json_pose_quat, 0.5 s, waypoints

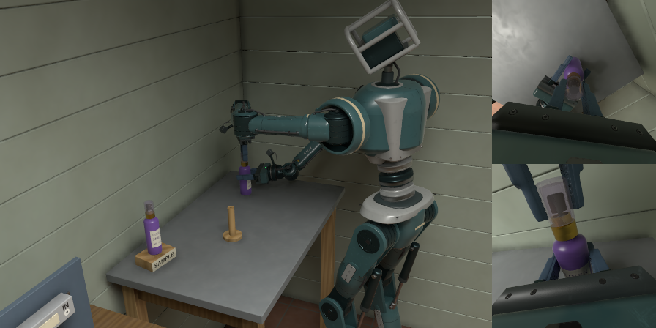R 582 184 86, 81 57 -12, 58 -82 0, 47. L 568 173 169, 0 -1 -100, 85 -52 1, 29. Base. Camera -864 1389 900, 70 -60 -38, -66 -75 -5
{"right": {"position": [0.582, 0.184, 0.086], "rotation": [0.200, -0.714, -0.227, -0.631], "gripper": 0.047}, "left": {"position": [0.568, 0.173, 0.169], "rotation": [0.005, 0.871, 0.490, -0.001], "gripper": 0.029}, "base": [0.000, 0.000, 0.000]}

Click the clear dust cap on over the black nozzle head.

{"right": {"position": [0.582, 0.184, 0.087], "rotation": [0.199, -0.714, -0.227, -0.631], "gripper": 0.040}, "left": {"position": [0.568, 0.173, 0.152], "gripper": 0.019}}
